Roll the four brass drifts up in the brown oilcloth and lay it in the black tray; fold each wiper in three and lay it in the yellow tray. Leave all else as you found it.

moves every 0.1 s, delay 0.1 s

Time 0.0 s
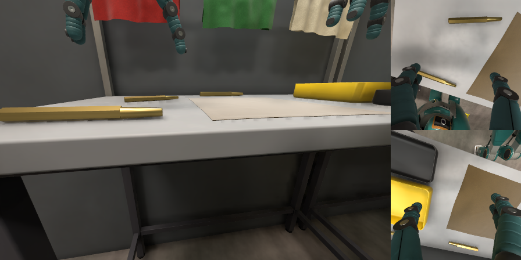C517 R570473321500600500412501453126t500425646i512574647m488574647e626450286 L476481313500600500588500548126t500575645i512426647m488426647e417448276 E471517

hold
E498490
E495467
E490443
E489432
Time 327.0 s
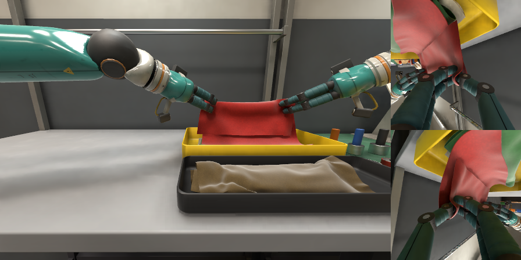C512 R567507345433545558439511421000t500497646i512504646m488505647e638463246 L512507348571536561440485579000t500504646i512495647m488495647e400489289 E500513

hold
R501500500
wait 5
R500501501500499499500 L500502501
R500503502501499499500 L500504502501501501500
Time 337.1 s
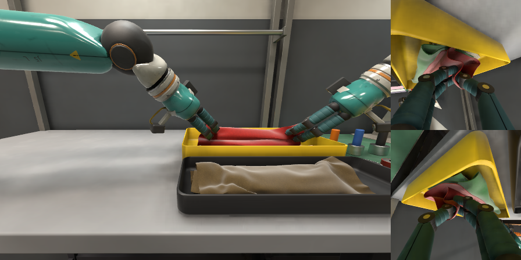C512 R563518334446571546442508419000t500498645i512503646m488505648e635456248 L508518337558566549448483584000t500503646i512496647m488495647e402477290 E500513

R500487507499502503500 L500490504496497497500
R500485509499502504500e498495502 L500487506495496497500
R500485510499502505500 L500486507495495497500
R500485511500503504500 L500486508496495496500
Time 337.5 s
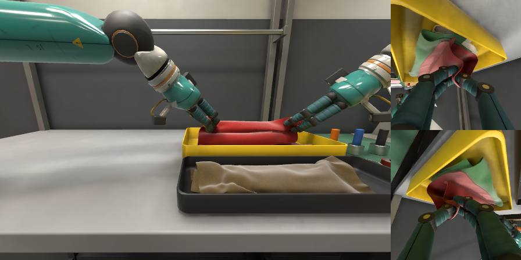C512 R567516338444569547438504422000t500498645i512503646m488505648e636459248 L512517340558566547444491582000t500503646i512496647m488495647e406480294 E500513

R500485511501503504500 L500484510497496495500e501492500
R500486511502502505500 L500485512498496495500e500493500
R501488511502502505500 L500486513499496495500e500496500
R501492510501501504500 L500490511500498496500
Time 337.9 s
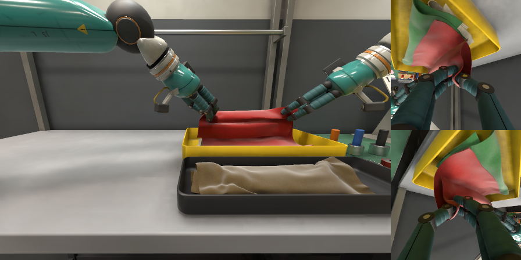C512 R563506342441564549437501423000t500498645i512504647m488505647e634455249 L509507343559564549438497578000t500503646i512496647m488495647e403473291 E500513

R500492509501501503500 L500491509500498497500
R500495505 L500495507500499498500
R500497503501501501500 L500497503
R500499501
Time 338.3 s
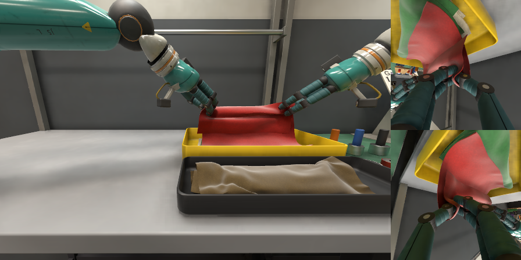C512 R563503345440561551435500424000t500498645i512504647m488504647e634455250 L509504347561562550437500577000t500503646i512496647m488495647e403473291 E500513

L500499500
hold
hold
hold
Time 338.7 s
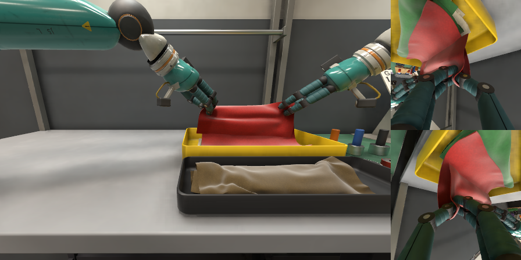C512 R563504345440561551435500424000t500498645i512504647m488504647e634455250 L509504347561562550437500577000t500503646i512496647m488495647e403473291 E500513

L500501500
R500502500499500499500 L500503500
R500504499 L500505499499499501500
R500506498499500498500 L500508499
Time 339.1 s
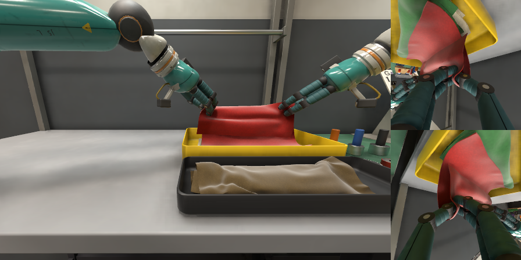C512 R563504345440562551435500424000t500498645i512504647m488504647e634455251 L509505347561562550436500577000t500503646i512496647m488495647e403473291 E500513

R500508497498500498500 L501509498498500502500
R500508497498500498500 L500510496498500502500
R500508496498500498500 L500509495498500502500
R499508495498500498500 L500509494498500502500
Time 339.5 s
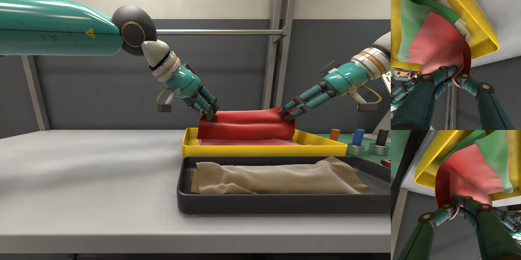C512 R564507344442565549435500424000t500498645i512504647m488504647e634455251 L509508345559565549436500577000t500503646i512496647m488495647e404474292 E500513

R499507494499500498500 L500508494498500502500
R500506493499500498500 L500507493499500502500
R501506493498500498500 L500506492499500502500
R500505494 L500505491499500502500
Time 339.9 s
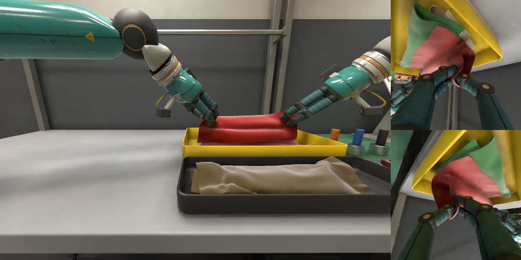C512 R563510341444568548435500424000t500498645i512504647m488504647e634455250 L509512342557567547436500577000t500503646i512496647m488495647e405475292 E500513

R500504494499500499500 L500504492498500501500e499497500
R500503495 L500502494499500501500
R500501497 L500501496
R500501499
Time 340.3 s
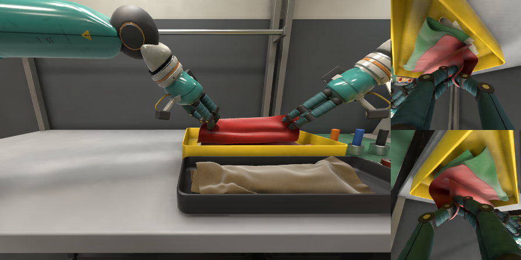C512 R563512339445569547435500424000t500498645i512504647m488504647e634455249 L509513339556569546436500577000t500503645i512496647m488495647e405475292 E500513

L499500500499500500500
hold
L500500500
hold
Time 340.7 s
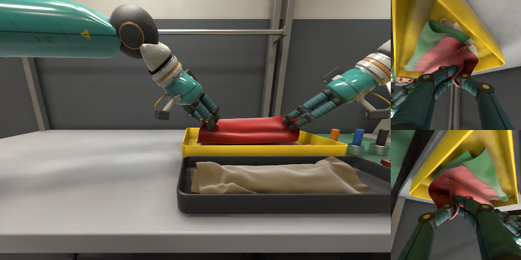C512 R563512339445569547435500424000t500498645i512504647m488504647e634455249 L509513339556569546436500577000t500503645i512496647m488495647e405474292 E500513

hold
R500501498499499499500 L500501498500500501500
R500503495498499498500 L500502495499501502500
R500505493498499498500 L500504491498501502500
R500507492498499497500 L500505490498501502500
